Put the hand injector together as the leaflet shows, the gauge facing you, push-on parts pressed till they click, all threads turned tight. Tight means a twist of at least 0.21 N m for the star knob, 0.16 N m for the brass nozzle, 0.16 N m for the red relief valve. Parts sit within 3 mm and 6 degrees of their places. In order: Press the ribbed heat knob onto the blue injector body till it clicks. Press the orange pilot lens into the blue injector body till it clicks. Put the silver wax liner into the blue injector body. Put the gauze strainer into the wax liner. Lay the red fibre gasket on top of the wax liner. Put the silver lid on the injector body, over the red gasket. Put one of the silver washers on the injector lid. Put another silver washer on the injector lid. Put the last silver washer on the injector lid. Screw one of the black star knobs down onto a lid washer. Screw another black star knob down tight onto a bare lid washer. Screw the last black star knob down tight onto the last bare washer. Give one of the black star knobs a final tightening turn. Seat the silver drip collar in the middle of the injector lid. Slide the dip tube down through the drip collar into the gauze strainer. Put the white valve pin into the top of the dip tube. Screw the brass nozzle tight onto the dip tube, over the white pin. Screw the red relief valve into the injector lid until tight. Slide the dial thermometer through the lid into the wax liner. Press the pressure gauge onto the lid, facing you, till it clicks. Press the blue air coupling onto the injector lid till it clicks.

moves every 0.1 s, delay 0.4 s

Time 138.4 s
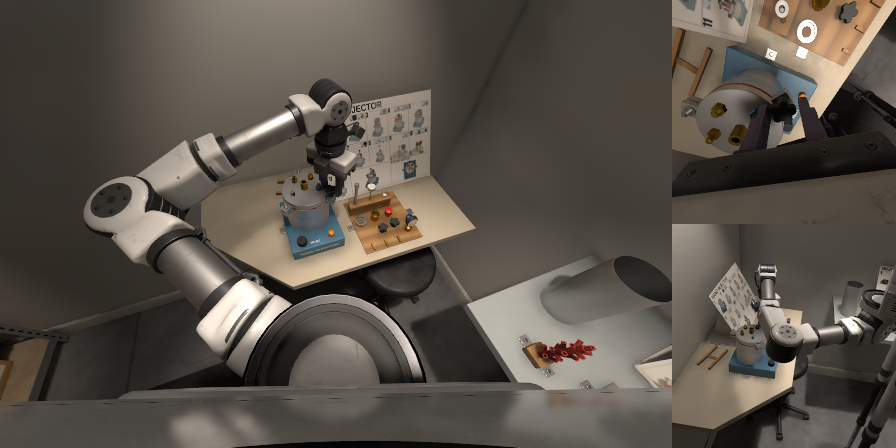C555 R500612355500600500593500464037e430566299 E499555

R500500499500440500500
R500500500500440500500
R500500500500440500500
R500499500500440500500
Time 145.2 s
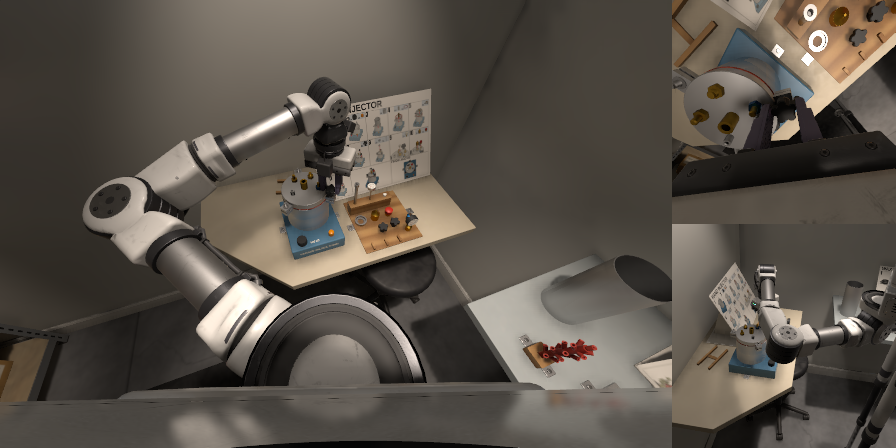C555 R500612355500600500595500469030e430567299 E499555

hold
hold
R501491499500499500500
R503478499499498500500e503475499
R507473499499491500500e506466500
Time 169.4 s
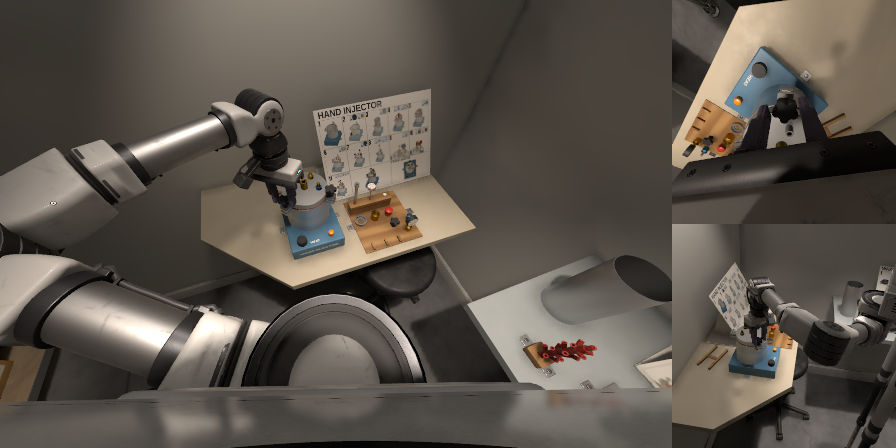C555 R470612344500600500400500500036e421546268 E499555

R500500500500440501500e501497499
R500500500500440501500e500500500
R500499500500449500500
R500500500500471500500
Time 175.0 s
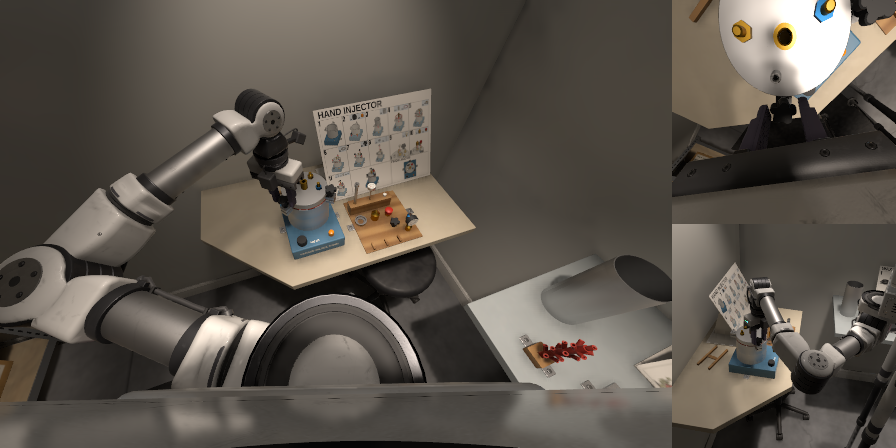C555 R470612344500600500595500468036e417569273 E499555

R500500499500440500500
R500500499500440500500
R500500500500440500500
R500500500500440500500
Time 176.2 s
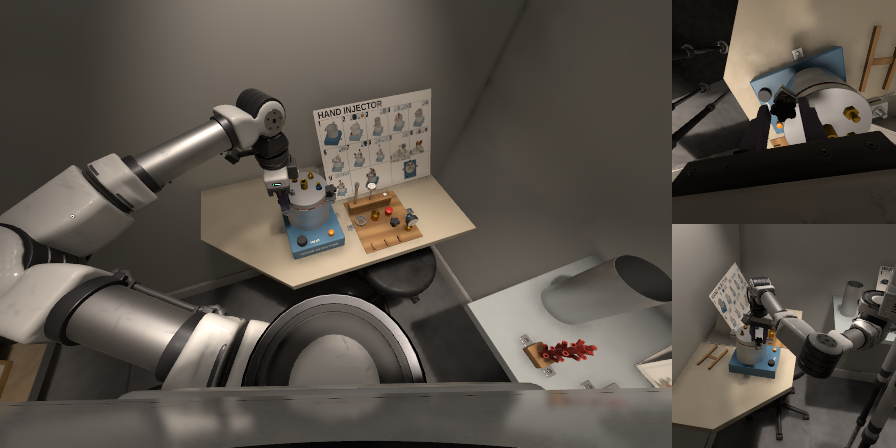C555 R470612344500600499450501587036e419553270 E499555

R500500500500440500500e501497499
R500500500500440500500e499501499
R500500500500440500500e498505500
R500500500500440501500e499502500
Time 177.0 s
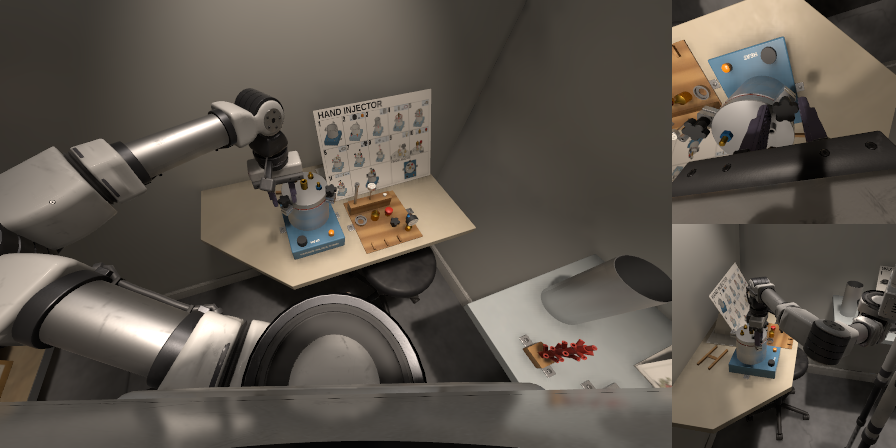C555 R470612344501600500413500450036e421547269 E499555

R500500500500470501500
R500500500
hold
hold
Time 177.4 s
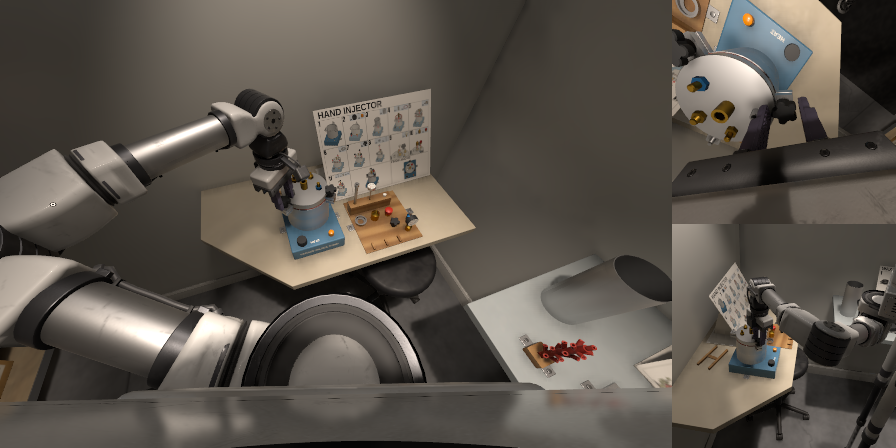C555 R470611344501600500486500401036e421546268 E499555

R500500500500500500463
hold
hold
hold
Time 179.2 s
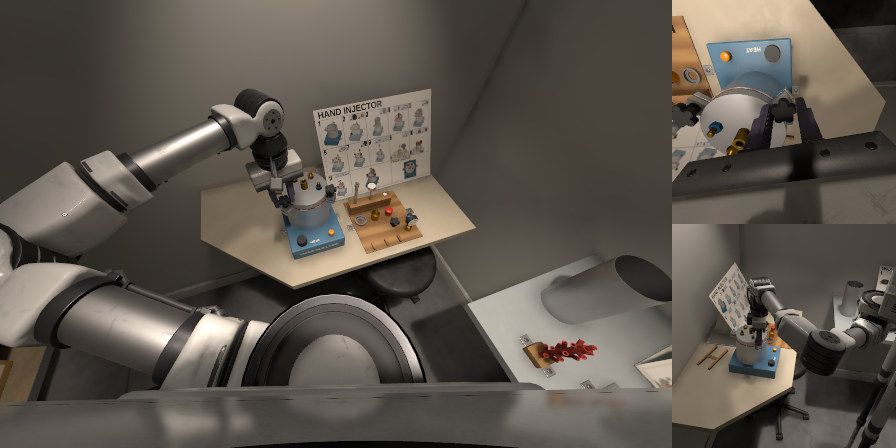C555 R470612344500600499405500468030e418556270 E499555

R501500503500556499500
R501500503500556499500
R502500503500556499500
R502500503500556499500
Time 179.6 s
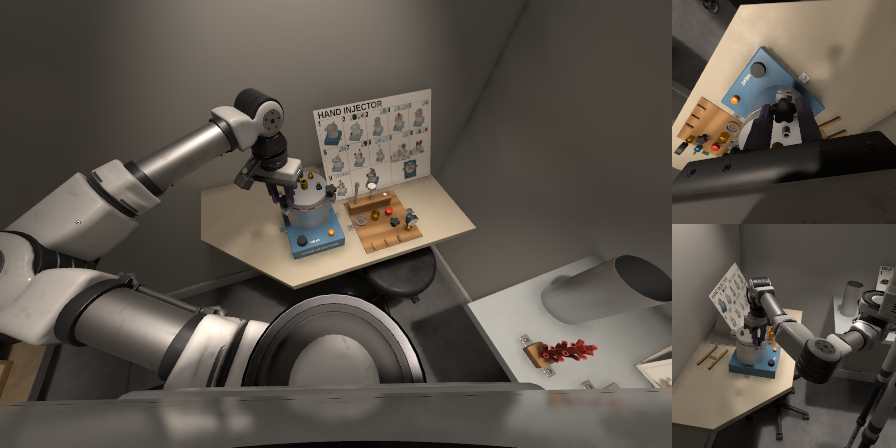C555 R469612344500600499410500544030e418561271 E499555

R502500503500557499500e501499502
R502500502499556499500e501494501
R503500502499556499500
R503500502499556499500
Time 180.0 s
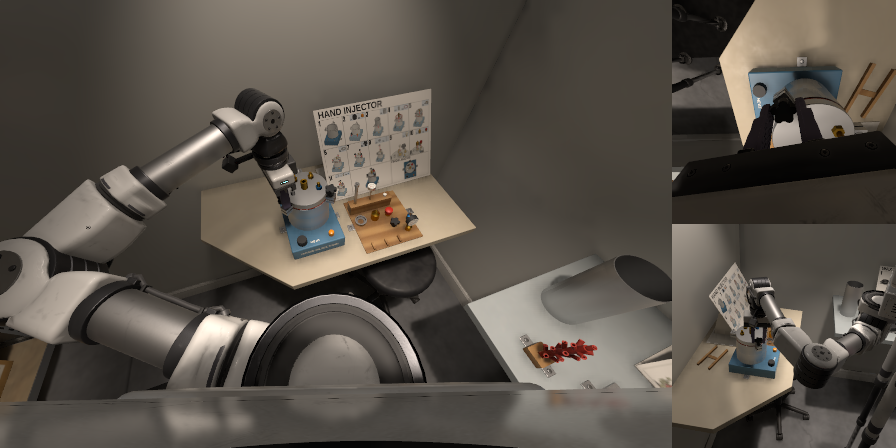C555 R469612344499600500475500597030e417565272 E499555

R503500501499557500500e500505503
R503500501500556500500e501493500
R502500501500551500500
R502500500500538500500
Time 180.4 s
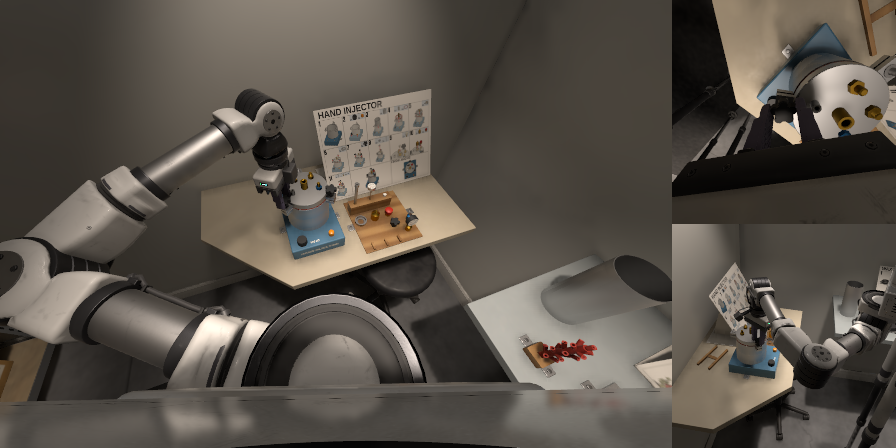C555 R470612344500600500550500587030e417566272 E499555

R502500500500526500500
R502500500500520500500
R502500500500519500500
R502499500500519500500
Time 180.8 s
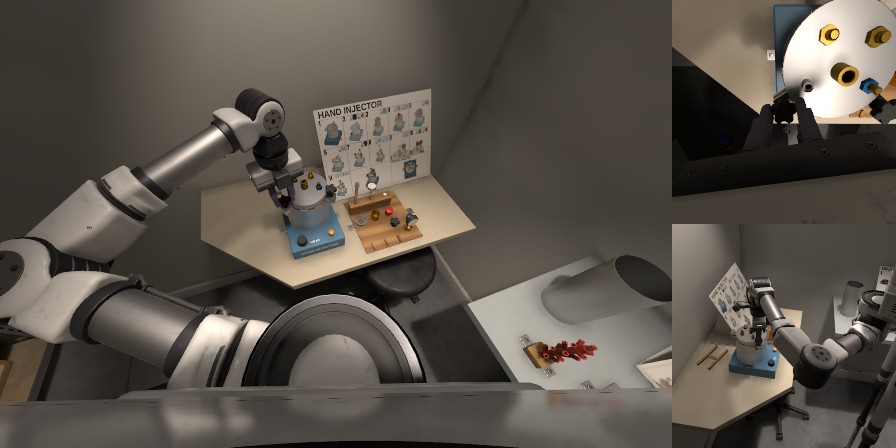C555 R470612344500600500591500541030e417565272 E499555

R502500500499524500500
R502500500499537500500
R501500500500542500500
R501500500500528500500
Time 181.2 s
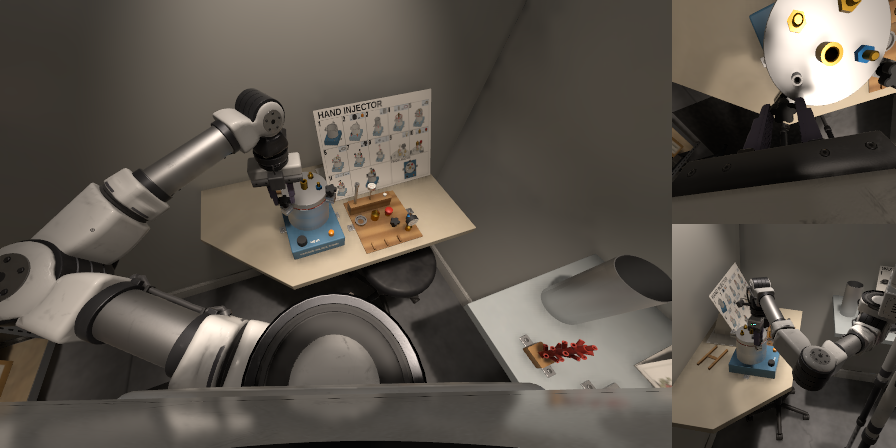C555 R470612344500600500599500511030e417566272 E499555

hold
hold
R501499500500500500510
R501499500500500500507
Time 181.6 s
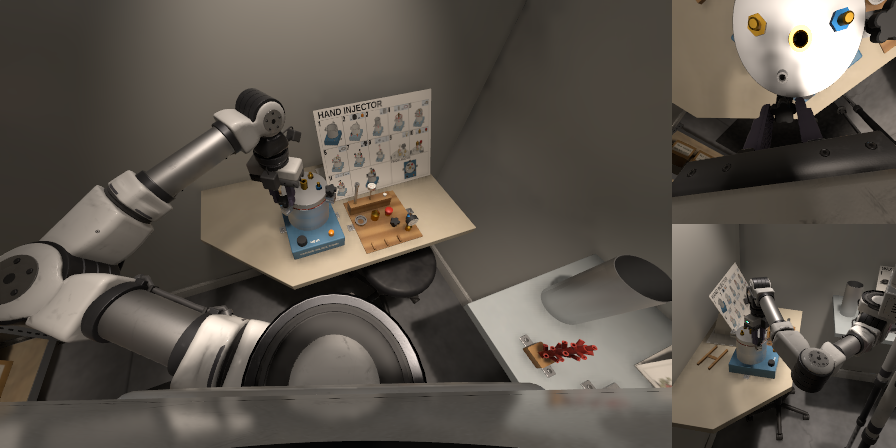C555 R470612344500600500595500467030e417569273 E499555

hold
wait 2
R500500500
R500501500500499500500
R500500500500481500500
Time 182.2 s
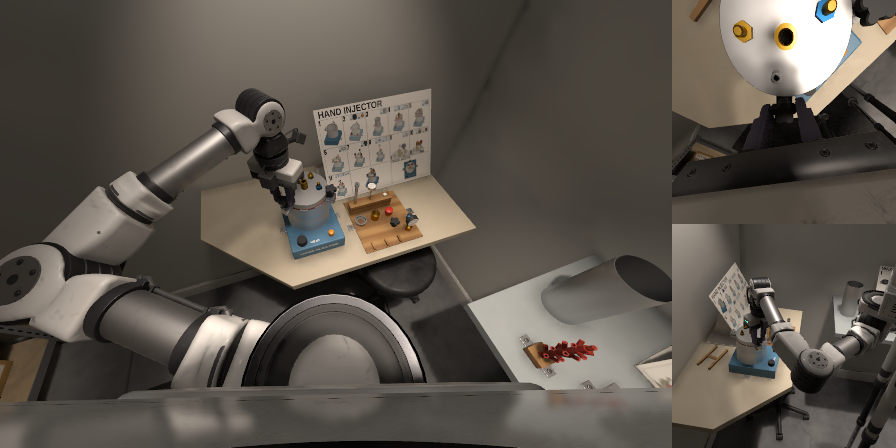C555 R470612344500600500593500464037e417569273 E499555

R500500500500459500500
R499500500500444500500
R499500499500441500500
R500500500500440500500
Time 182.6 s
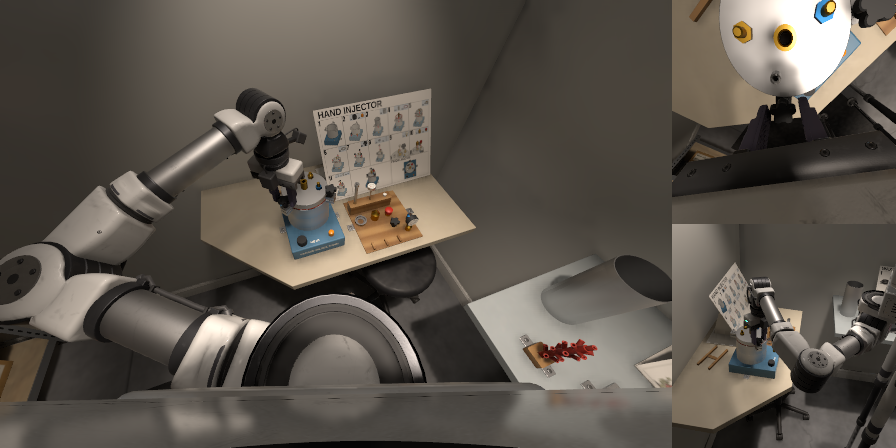C555 R470612344500600500598500480037e417568273 E499555

R500500500500440500500
R500500500500440500500
R500500499501440500500
R500500499501440500500
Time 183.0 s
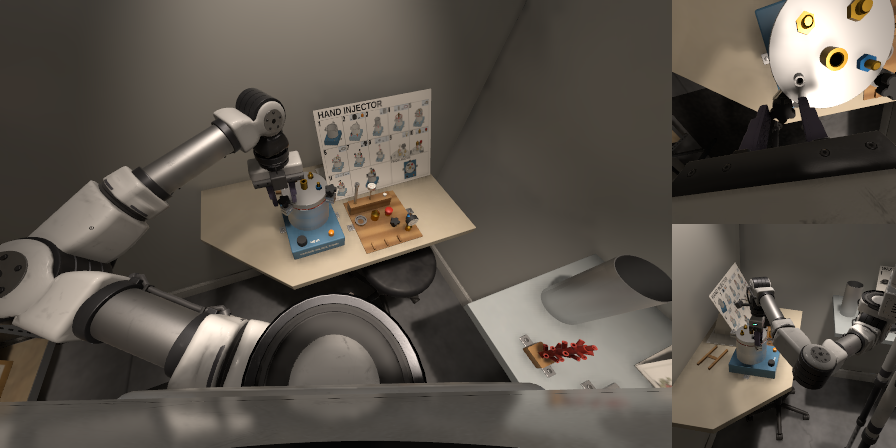C555 R470612344500600500587500550037e418564272 E499555

R500500500500440500500
R500499500500440500500
R500500500500440500500
R500500500500440500500
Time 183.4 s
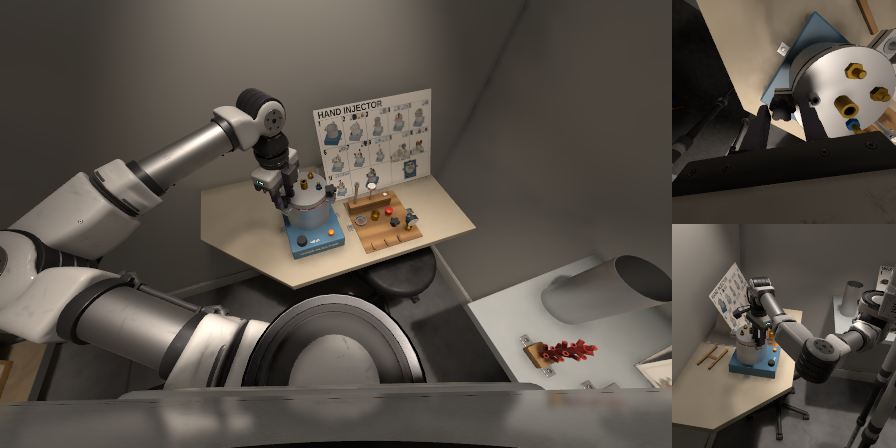C555 R470612344500600500511500599037e418558270 E499555

R500500500500440500500
R500500500500440500500
R500500500501440500500
R500500499500440500500e500497498
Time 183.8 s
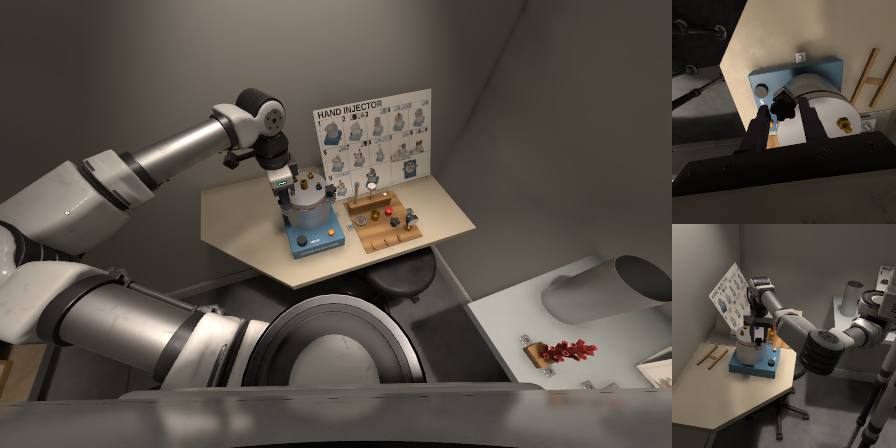C555 R470612344500600499441501581037e419551270 E499555

R500499499500440500500e500500499
R500500500500440500500e500500500
R499500500500440501500e500501500
R500500500500440501500
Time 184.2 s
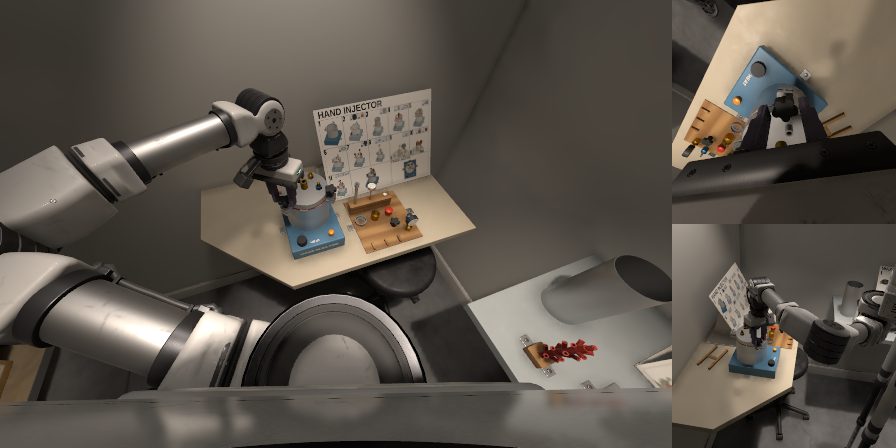C555 R470612344501600499400501500037e421546269 E499555

R500500500500440500500e499505501
R500499500500440500500e499501499
R500500500500442500500e500500500
R499500500500459501500e501497500
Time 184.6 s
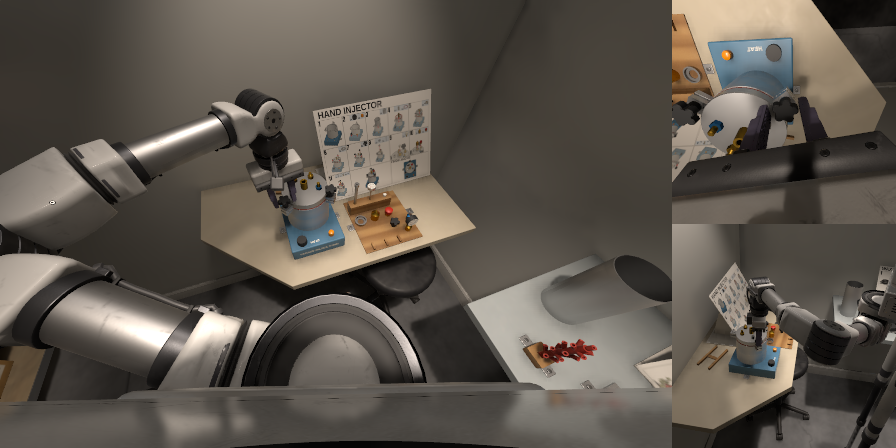C555 R470611344500600500433500426037e421546268 E499555

R500500500500481500500
hold
R500500500500500500500
hold
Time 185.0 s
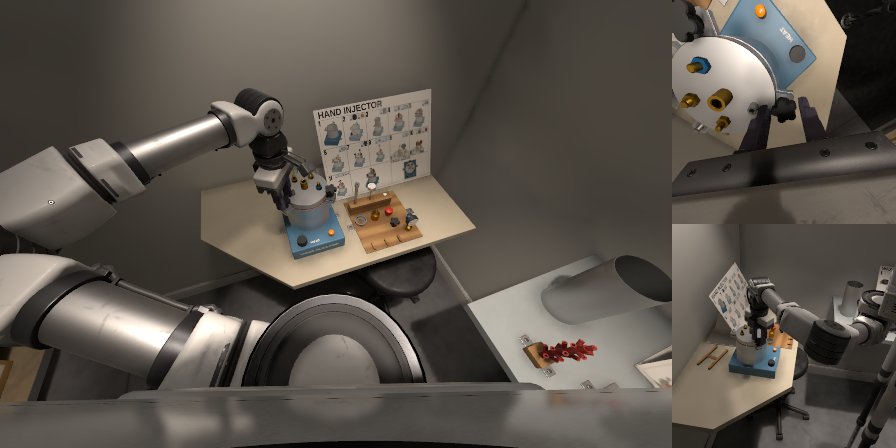C555 R470611344500600500494500400037e421546268 E499555

R500500500500500500463
hold
hold
hold
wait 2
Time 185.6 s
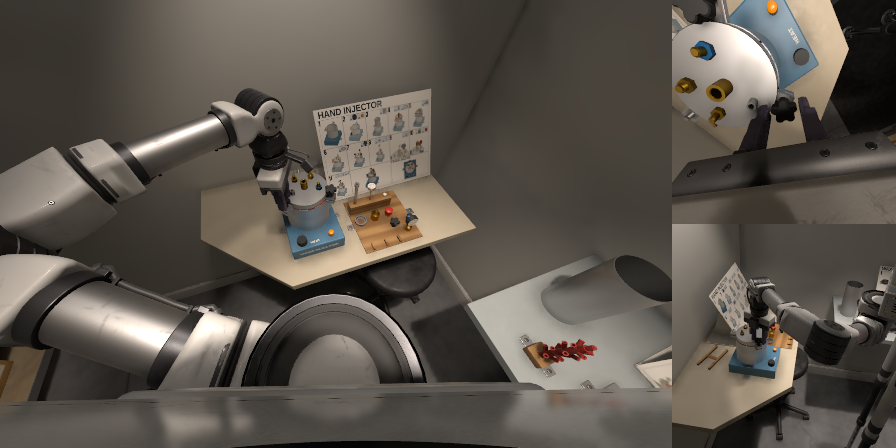C555 R470611344501600500495500400037e421546268 E499555

R500500500500508500500
R499500500500528500500
R499500500500546500500
R499500501500554500500
R499500501500550500500
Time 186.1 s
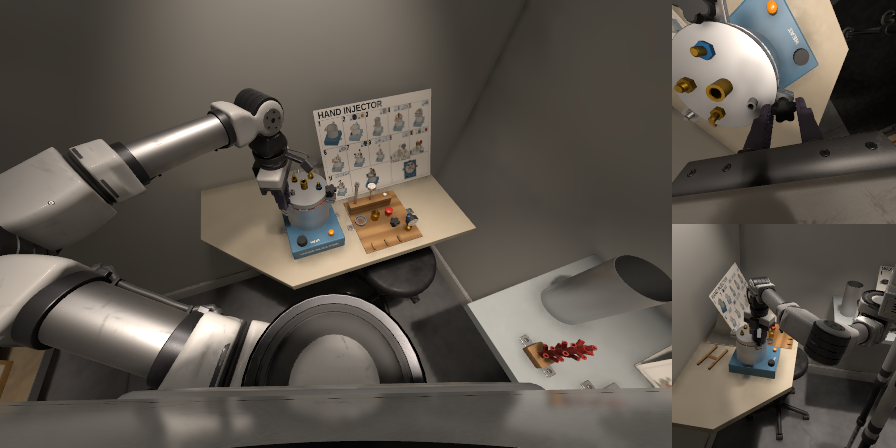C555 R470611344501600500495500400030e421546268 E499555

R499500501501537500500
R499500501501525500500
R499500502500519500500
R499500502500518500500
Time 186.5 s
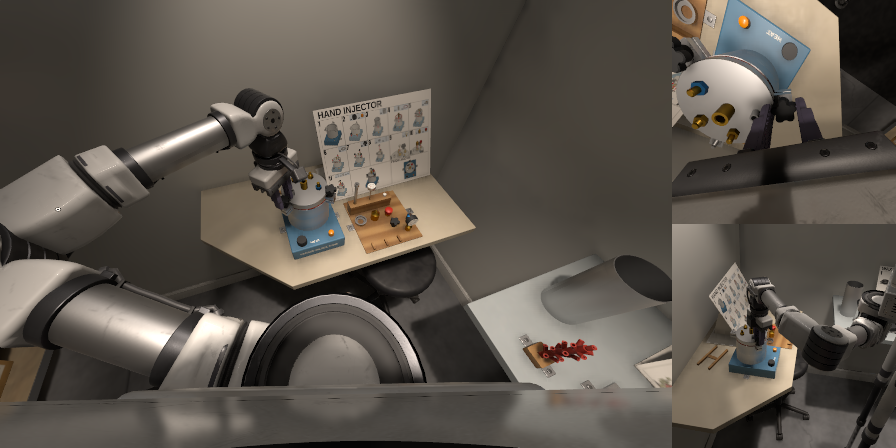C555 R470611344501600500438500422030e419552269 E499555

R499500502501518500500
R499500502501524500500
R499500502501537500500e498512502
R499500502501549500500
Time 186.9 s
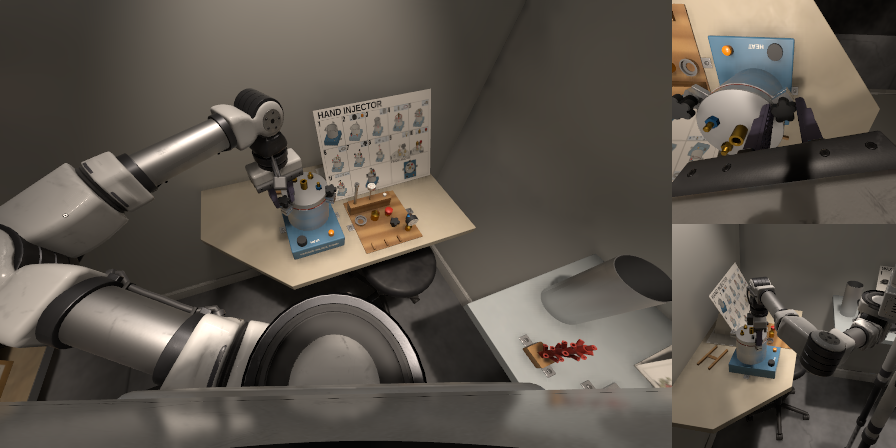C555 R470612344500600499412500452030e419554270 E499555

R499500503500554499500
R499500503500550499500
R500500503501537499500
R500500503501525499500
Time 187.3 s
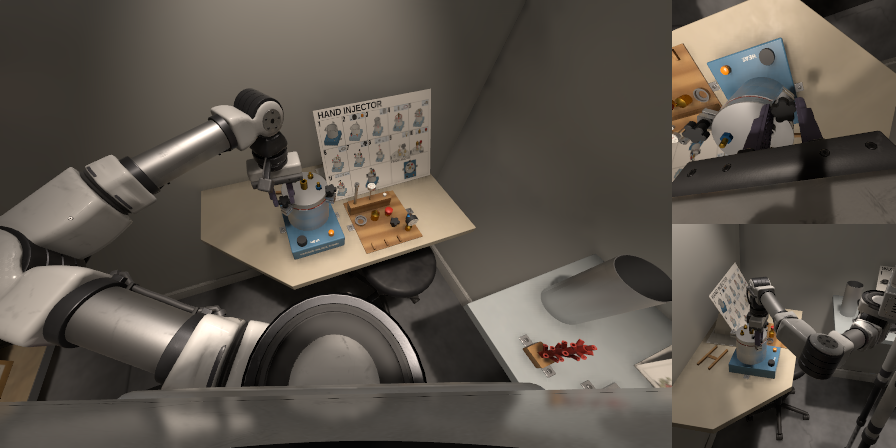C555 R469612344500600499401500489030e418558270 E499555

R500500503501519499500
R500500503501518500500
R500500503501518499500
R500500503501523499500
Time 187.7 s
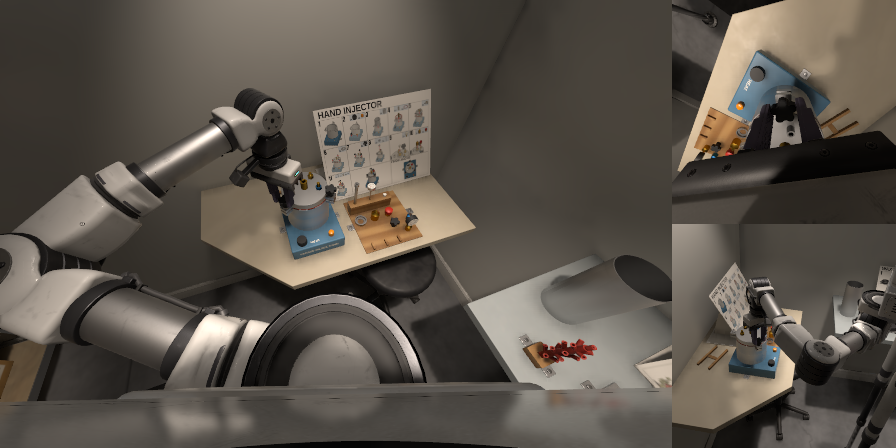C555 R469612344500600499412500548030e418562271 E499555

R500500503500536500500
R501500503500548500500
R501500503500554499500e500504502
R501500503500556499500e500498500
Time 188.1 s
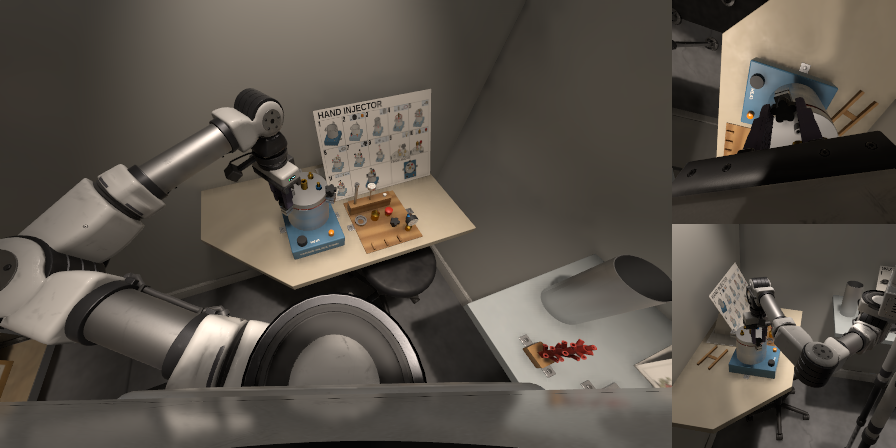C555 R469612344500600499428501569030e417563271 E499555

R501500503500556499500
R501500502500555499500
R502500502500555499500
R502500502500556500500e501494501
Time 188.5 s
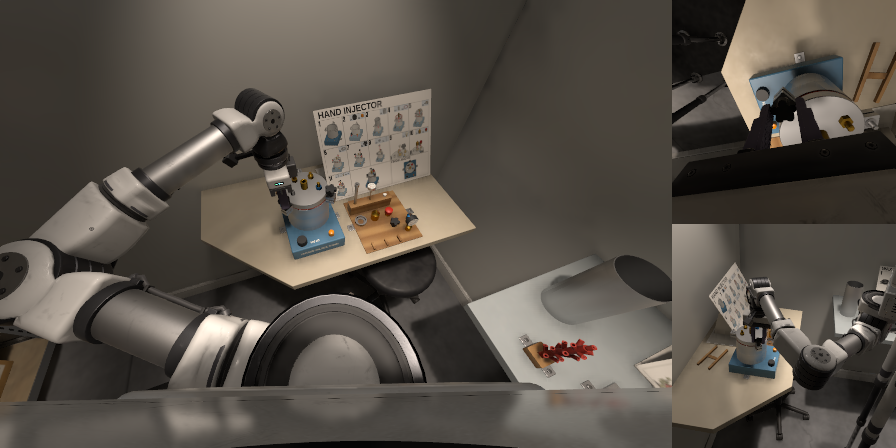C555 R469612344500600500495500600030e417565272 E499555

R502500502500556500500e501490500
R502500501500550500500
R502500501500537500500
R501500501500525500500
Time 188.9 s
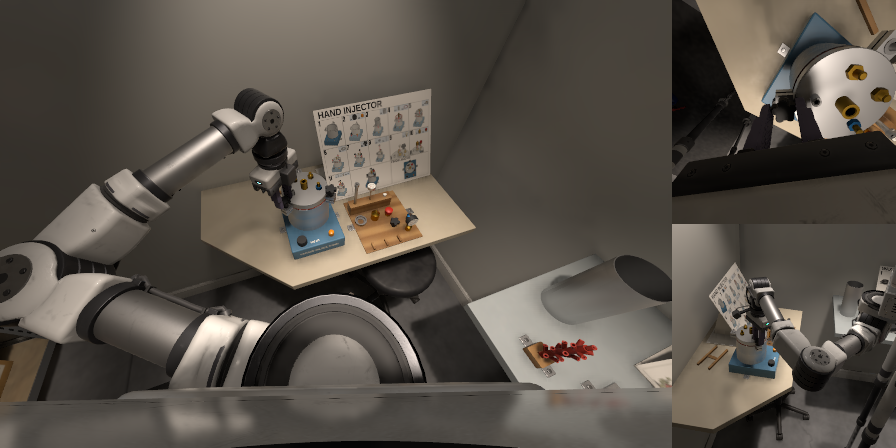C555 R470612344500600500567500575030e417566272 E499555

R500500500500499500500
hold
hold
hold
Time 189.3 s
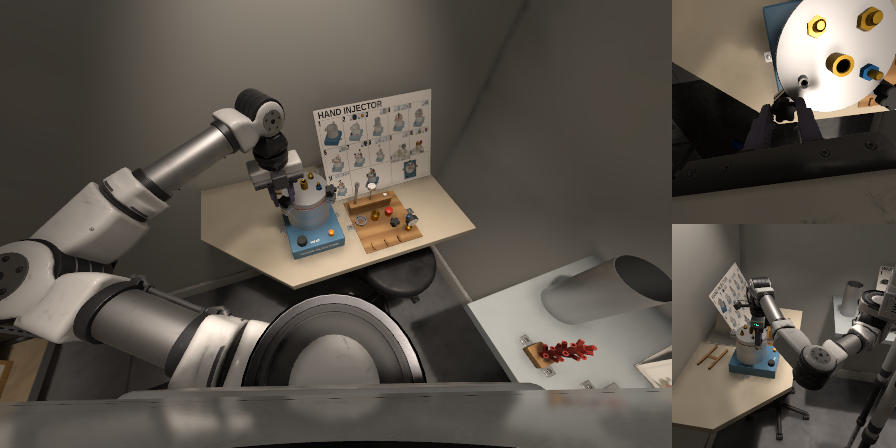C555 R470612344500600500596500529030e417566272 E499555

hold
R500500500500505500500
R500500500500511500500
R500500500500514500500
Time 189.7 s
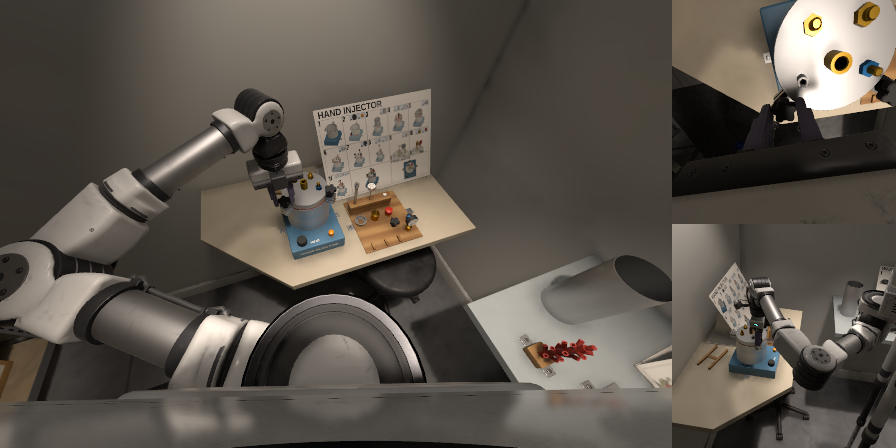C555 R470612344500600500593500536030e417566272 E499555

R500500500500515500500
R500500500500515500500
R500500500500515500500
R500500500500515500500
R500500500500514500500
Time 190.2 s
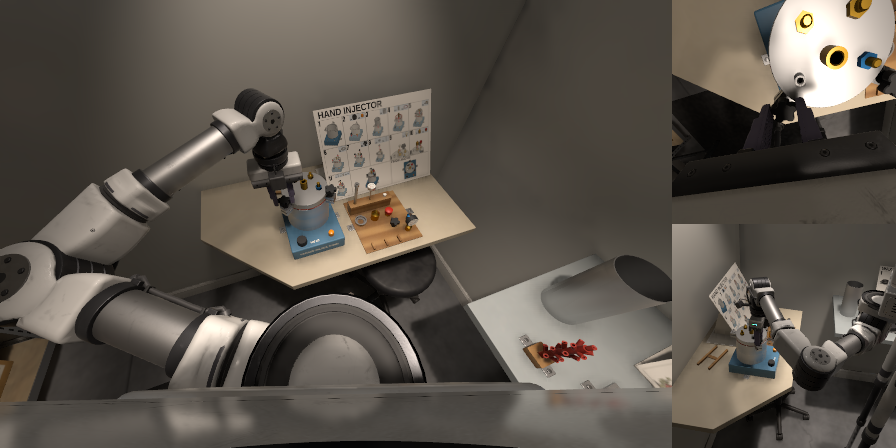C555 R470612344500600500598500521030e417567272 E499555

R500500500500509500500
hold
hold
R500500500500506500500
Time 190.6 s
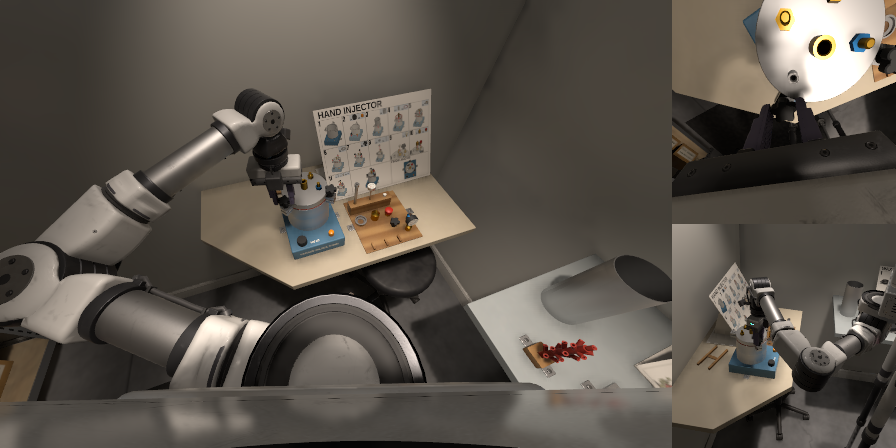C555 R470612344500600500600500503030e417568272 E499555

R500500500500510500500
R500500500500509500500
hold
hold
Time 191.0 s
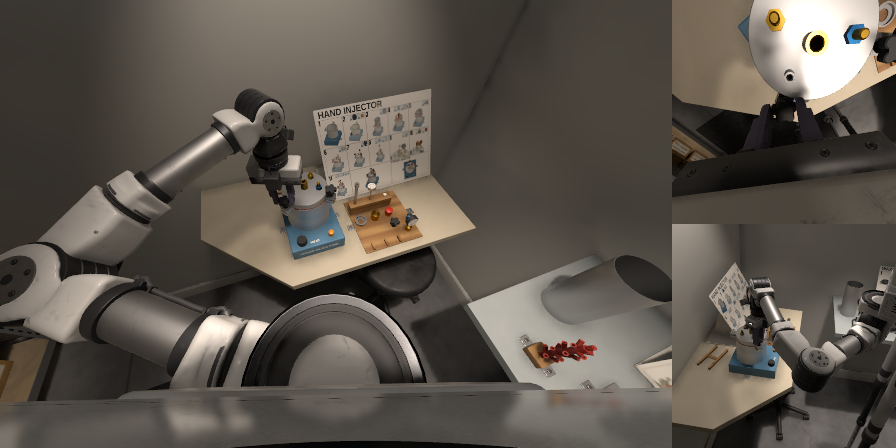C555 R470612344500600500600500498030e417568272 E499555

hold
hold
hold
hold
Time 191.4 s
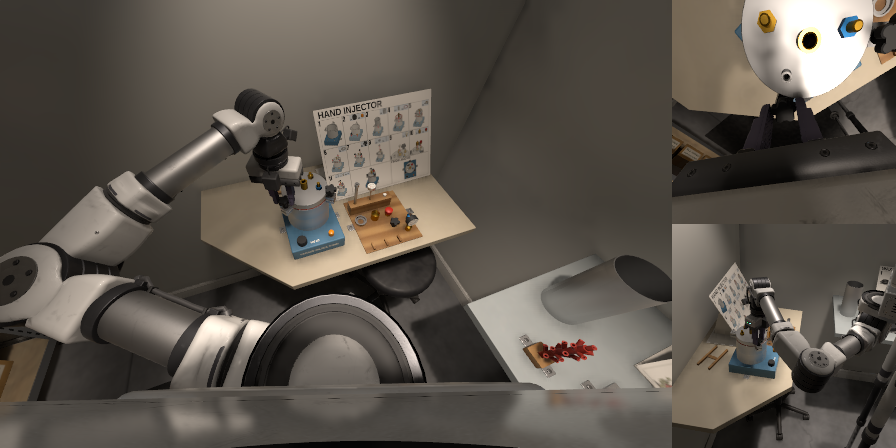C555 R470612344500600500599500489030e417568272 E499555

R500500500500501500512
hold
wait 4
R500495500500499500500e501492500
R501483500e503473498
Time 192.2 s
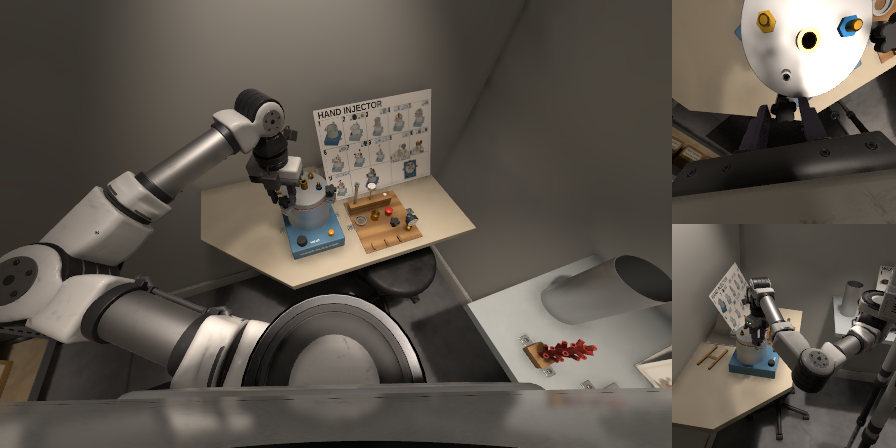C555 R470612344500600500599500489042e417568272 E499555

R504473500500495500500e505467500
R510472501500487500500
R519479503500476500500
R529488505500464500500
R537494506500454500500
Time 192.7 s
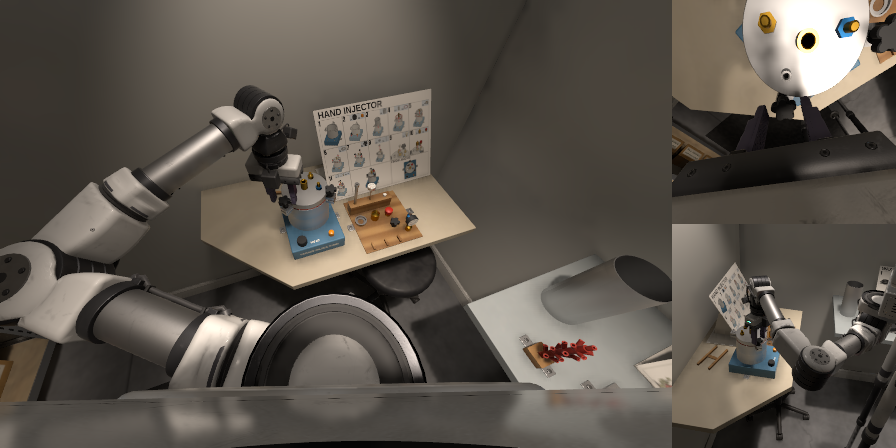C555 R470608344500600500599500490042e418560272 E499555

R541501505500449500500e516481526
R542505506500447500500e516485527
R543509506501445500500
R544511507501444500500
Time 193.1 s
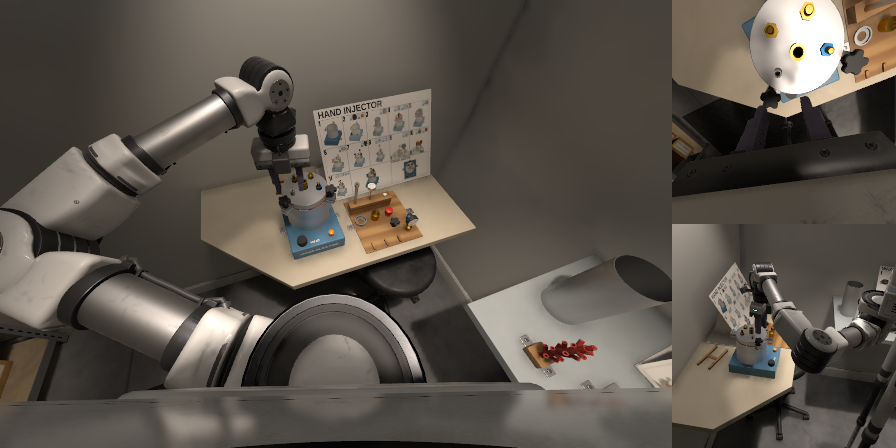C555 R479600346500600500596500528042e422551278 E499555

R544512506501443499500e525484529
R544512507501443499500e522502534
R544512507501443499500e521515537
R544513507500443499500e523516537
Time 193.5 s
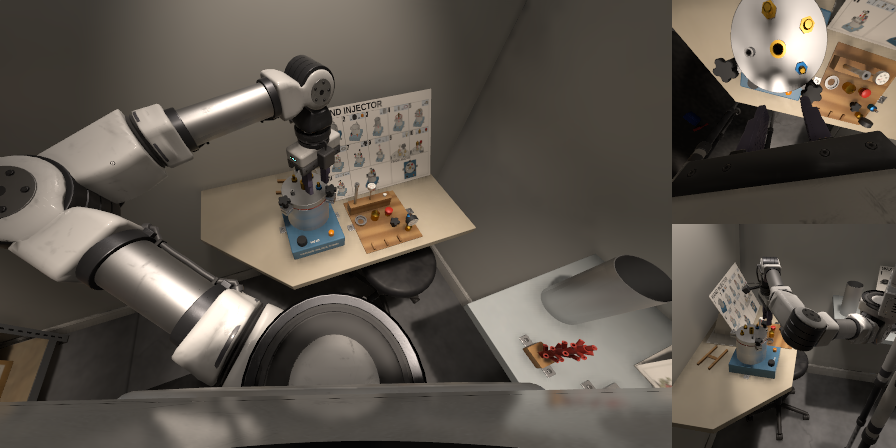C555 R498603349499600500542501591042e430544290 E499555

R544513506500443500500e528503533
R545512506501443500500e531500531
R545514506501443500500e532506531
R544518507501444499500e533505528
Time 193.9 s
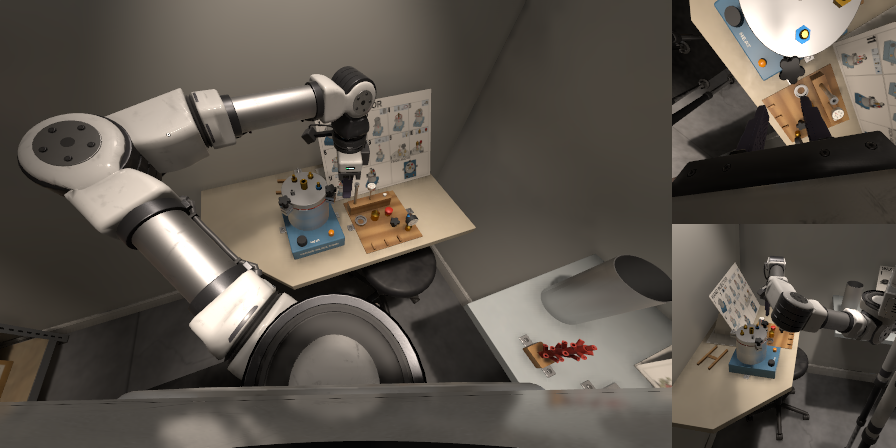C555 R516608352500600500465500594042e440546304 E499555

R543523507501444500500e536501526
R541528506501447500500
R536535505501455500500
R527540504501465499500
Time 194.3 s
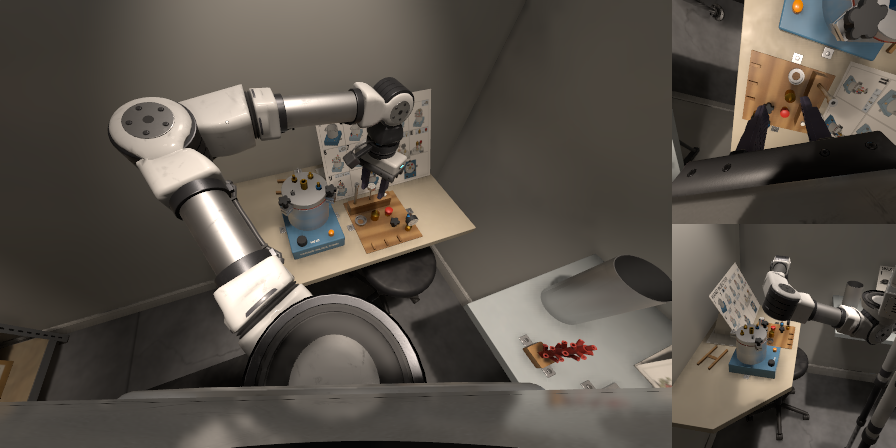C555 R534614354500600500409500541042e453547317 E499555

R518544502500477499500
R509543501500487499500
R504538501
R501528501
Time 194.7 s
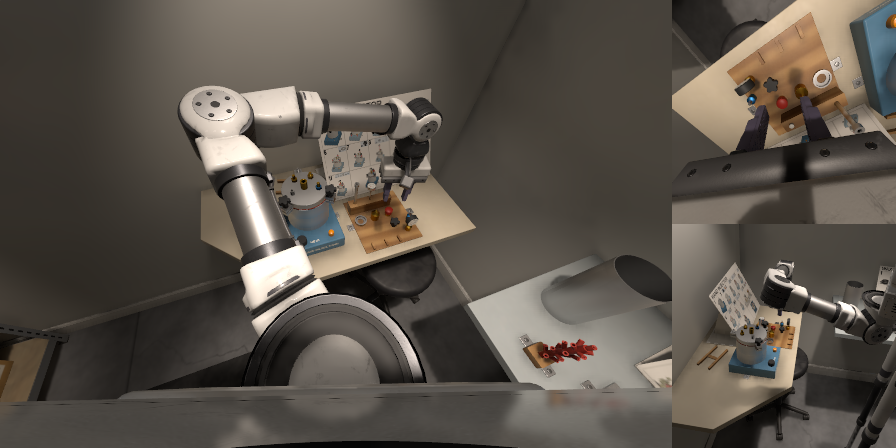C555 R548625357499600500401499484042e466549326 E499555

R500515500
hold
hold
hold
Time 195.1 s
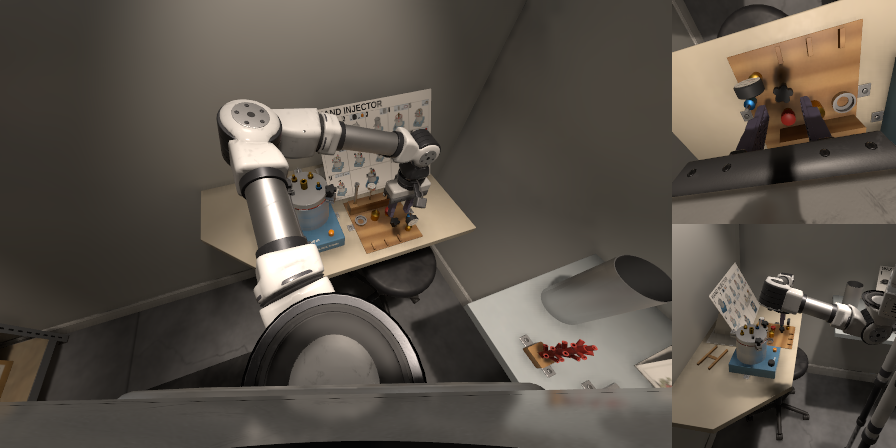C555 R551643357500600500405500468042e470557330 E499555

R500509500
R500518500500499500500
R500522500
R500518500
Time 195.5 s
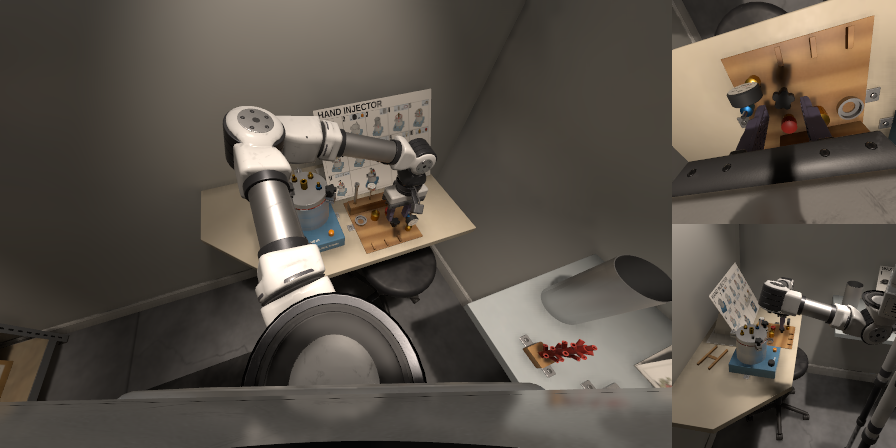C555 R551644357500600500405500468042e470557330 E499555

R500510500
hold
hold
hold
